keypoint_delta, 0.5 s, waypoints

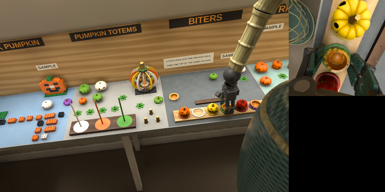R 356 1017 972, 0 100 -1, -7 1 100, 66. Base. Camera 1054, -8 67 74, 99 12 0

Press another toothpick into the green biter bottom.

R493467513499501500500501500 B500500500
